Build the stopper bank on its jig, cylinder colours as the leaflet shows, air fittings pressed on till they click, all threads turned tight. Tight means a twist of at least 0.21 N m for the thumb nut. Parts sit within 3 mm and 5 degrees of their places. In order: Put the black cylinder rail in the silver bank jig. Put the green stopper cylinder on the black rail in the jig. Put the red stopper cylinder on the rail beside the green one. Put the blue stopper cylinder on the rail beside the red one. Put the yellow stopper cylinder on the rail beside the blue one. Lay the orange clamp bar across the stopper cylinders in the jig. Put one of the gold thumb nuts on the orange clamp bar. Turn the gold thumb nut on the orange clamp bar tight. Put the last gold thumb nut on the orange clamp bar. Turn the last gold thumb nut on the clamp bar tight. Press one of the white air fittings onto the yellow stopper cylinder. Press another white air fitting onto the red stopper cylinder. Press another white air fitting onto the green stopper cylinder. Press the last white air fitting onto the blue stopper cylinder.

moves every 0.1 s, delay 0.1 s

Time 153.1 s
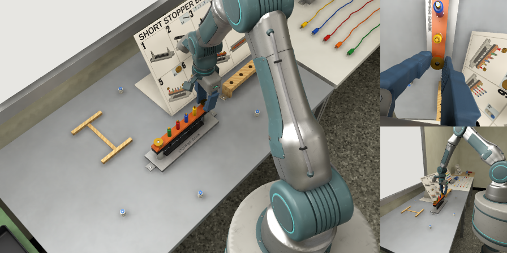C556 R510775462499600500455500589025e532634411

R506499499500559499500
R505499497500555499500
R504499497500547500500
R503499497499535500500
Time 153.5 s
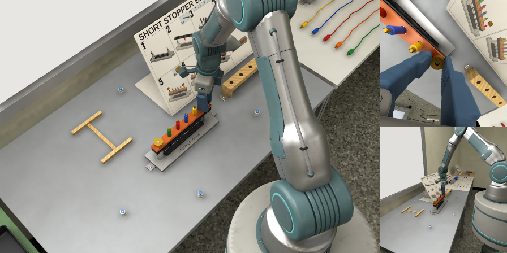C556 R513775462499600500538500593025e533633411

R502499497499524500500
R501499498499514500500
R500499498
R500499498500501500500
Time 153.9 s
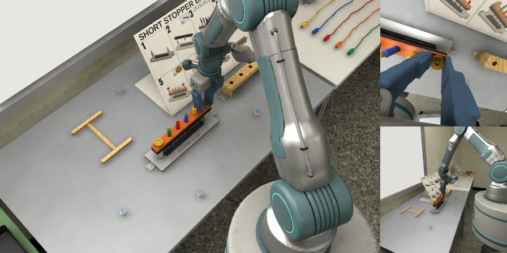C556 R514775461499600500570500571025e533633411

hold
hold
R500499499500500500510
R500499499500500500507
hold
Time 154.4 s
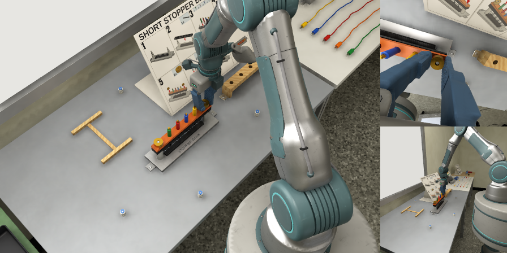C556 R514775461500600500571500570026e533633411

hold
R499498499500492500500
R498497502500478500500
R497497503500463500500
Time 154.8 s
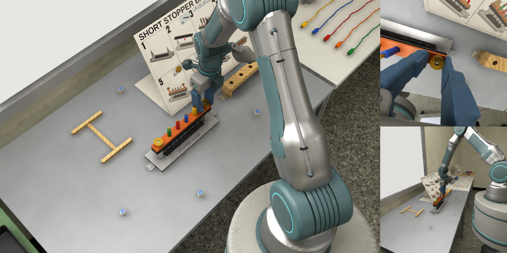C556 R514775461499600500568500573032e533633411

R495498502500450500500
R493499501501443500500
R491499499501441500500
R492498496500441500500
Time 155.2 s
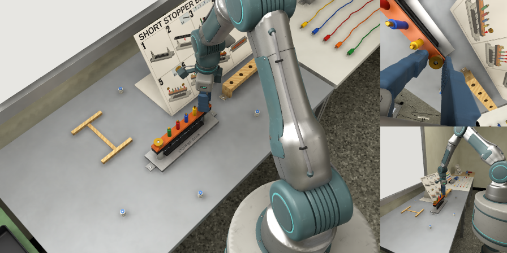C556 R512775463500600500506500600032e532634411

R493498495500441500500
R494499494500441501500
R495499493500441501500
R496499492500441501500
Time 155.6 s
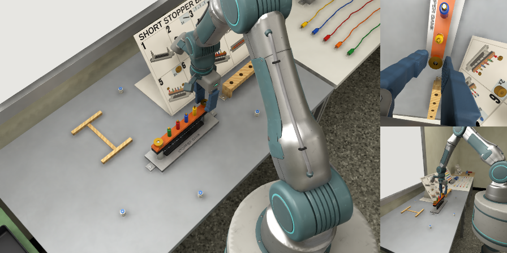C556 R508775461500600500427500568032e530634411

R497498491500441500500
R500498491500441500500
R502499491500441500500
R504499491500442500500
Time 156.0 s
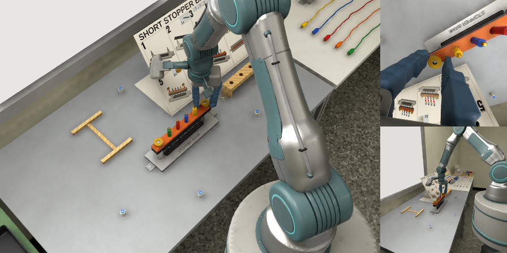C556 R507775458500600500401500487032e530632409

R505499492500442500500
R506499493500441500500
R507499495500441500500
R508498497500441500500
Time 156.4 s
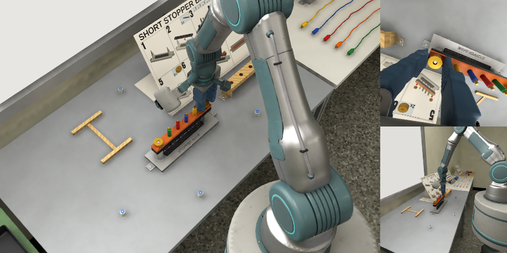C556 R509775455499600501446500416032e531631408

R508498499500441499500
R508499500500441499500
R507499502500441499500
R507499503500441499500
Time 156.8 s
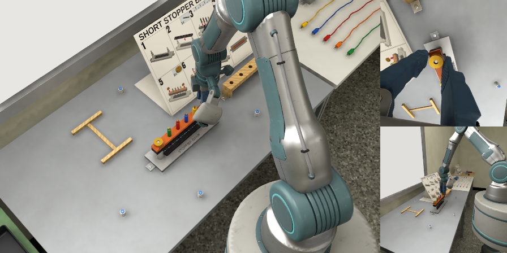C556 R512775455499600500531501405032e533630408

R506499505500441499500
R504499505500446500500
R502499504501454500500
R501500503501465500500
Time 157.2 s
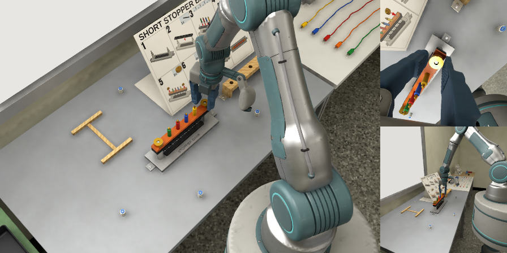C556 R515775457499600500592501460032e534631409

R499500502501476499500
R499499501500486499483
hold
hold
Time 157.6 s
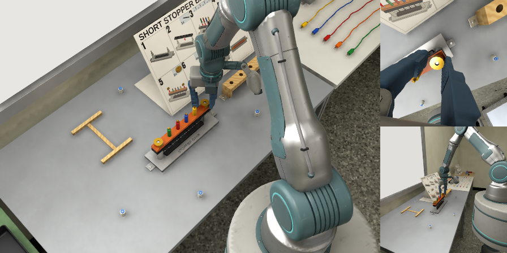C556 R515775459500600500600500499032e534632410

hold
R500499497501508501500
R499499496501522501500
R498499494500538501500
